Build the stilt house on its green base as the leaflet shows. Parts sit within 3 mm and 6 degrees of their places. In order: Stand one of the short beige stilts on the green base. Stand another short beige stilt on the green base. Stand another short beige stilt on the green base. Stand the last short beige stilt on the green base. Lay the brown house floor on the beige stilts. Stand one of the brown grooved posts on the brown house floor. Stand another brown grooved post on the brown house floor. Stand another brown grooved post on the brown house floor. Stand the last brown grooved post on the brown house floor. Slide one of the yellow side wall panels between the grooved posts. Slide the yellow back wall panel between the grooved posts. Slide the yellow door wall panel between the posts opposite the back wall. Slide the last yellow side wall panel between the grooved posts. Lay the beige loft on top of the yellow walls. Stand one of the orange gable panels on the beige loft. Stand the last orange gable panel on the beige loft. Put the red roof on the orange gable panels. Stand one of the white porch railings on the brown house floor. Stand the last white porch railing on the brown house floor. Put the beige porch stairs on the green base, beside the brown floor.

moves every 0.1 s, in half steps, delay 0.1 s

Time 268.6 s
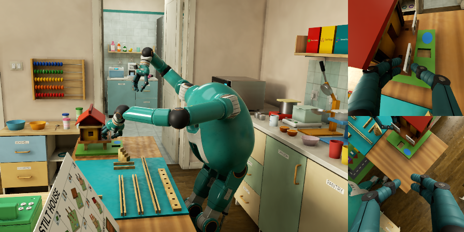C512 R450565735481593469418502557020t500480646i512518646m488518647e489543815 L420617656459569559591524534019t500519646i512483646m488482647e510576589

L518470472
L515472478
L510480485
L505490491
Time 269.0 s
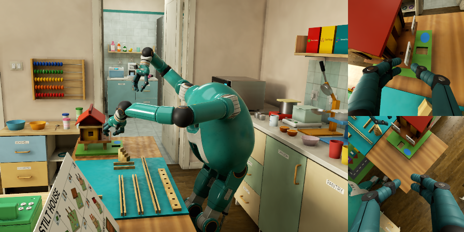C512 R450565735481593469418502557020t500480646i512518646m488518647e489543815 L423612651459569559591524534019t500519646i512483646m488482647e514574584

hold
hold
L509486489t500503500i500497501m500497500
L517470474502498500500t500511500i500489501m500489500
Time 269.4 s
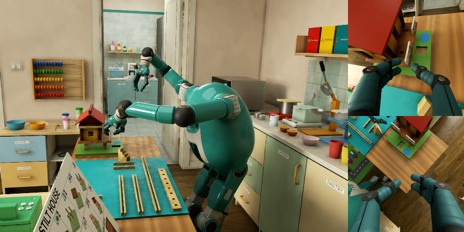C512 R450565735481593469418502557020t500480646i512518646m488518647e489543815 L424611650459569560591524534019t500519646i512482646m488482647e515573583

L530458457502492498500t500519500i500481500m500481500e539470467
L539460450502484496500t500520500i500480500m500480500
L533480462505476495500
L527510477507468493500
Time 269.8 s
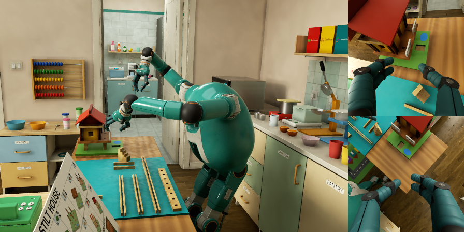C512 R450565735481593469418502557020t500480646i512518646m488518647e489542815 L430602641455569557588523543057t500538646i512464647m488464647e522567577

L522520487509466493500
L522518489509466495500
L522520489507464495500
L524520489507464493500
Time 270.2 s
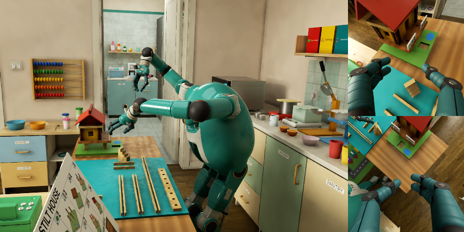C512 R450565735481593469418502557020t500480646i512518646m488518647e489542815 L435606638444568548575516565065t500542646i512460647m488459647e530564571

L522520489507466493500
L522522489507466493500e515486494
L521522491509464493500
L519520490509464493500
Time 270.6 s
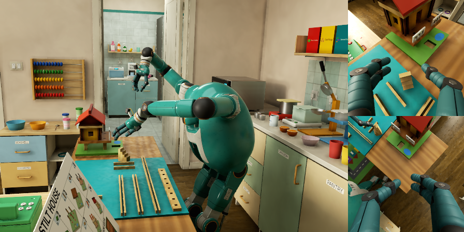C512 R450565735481593469418502557020t500480646i512518646m488518647e489542815 L440611635437569536556508583065t500542646i512460647m488459647e535561569

L519522490507466493500
L517526490507470493500
L511532493504480497500
L506534499502490498500
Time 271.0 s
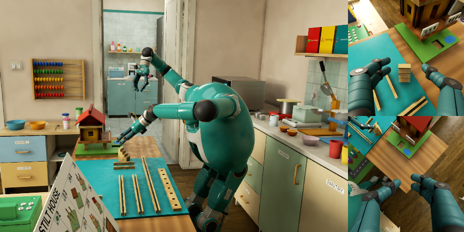C512 R450565735481593469418502557020t500480646i512518646m488518647e489542815 L444616633433570524535501594065t500542646i512460647m488459647e536563568

L502522500
hold
hold
L500500500
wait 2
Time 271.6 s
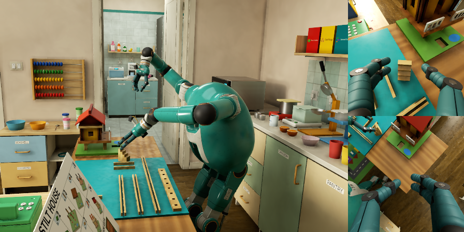C512 R450565735481593469418502557020t500480646i512518646m488518647e489542815 L444620633432570523533501594065t500542646i512460647m488459647e536567568

L494512499498502498500t500492500i500508500m500508500
L490526499496504498500t500488500i500512500m500512500
L494538499t500488500i500512500m500512500e492512503
L500544500t500488500i500513500m500513500
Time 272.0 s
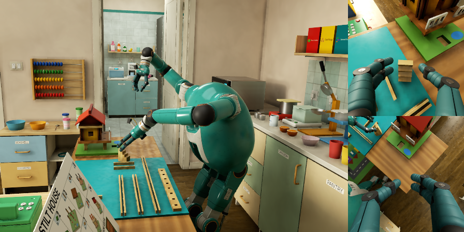C512 R450565735481593469418502557020t500480646i512518646m488518647e489542815 L443624633434571523535502594049t500534646i512468647m488467647e535568569

L500538500t500497499i500503499m500503499
L500530498t500489497i500508498m500508498
L500518500t500481494i500515496m500514496
Lt500475491i500520494m500519494
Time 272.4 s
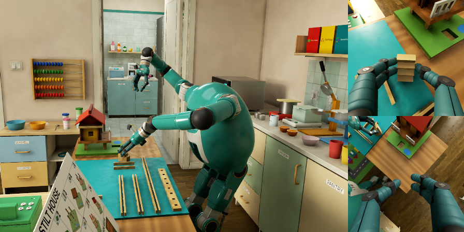C512 R450565735481593469418502557020t500480646i512518646m488518647e489542815 L443631632434571523534502594032t500525645i512475646m488475646e534572569

Lt500478491m500519494
hold
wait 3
L500488500
L500470500
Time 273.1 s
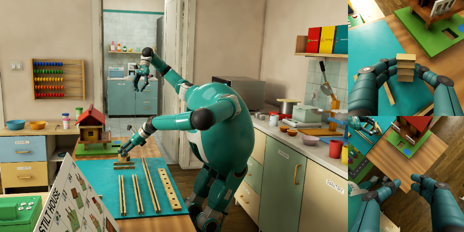C512 R450566735481593469418502557020t500480646i512518646m488518647e489542815 L443631633434571523534502594030t500523645i512476646m488476646e534572569

L500448500
L500434502
L492420515500494500500
L486418532500488500500e471454521
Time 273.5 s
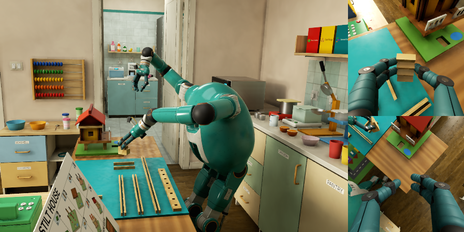C512 R450565735481593469418502557020t500480646i512518646m488518647e489542815 L442619633433571522534502594030t500523645i512476646m488476646e535567569

L476436561500480500500
L467458585500472500500
L462472596500468500500
L462476596500466502500
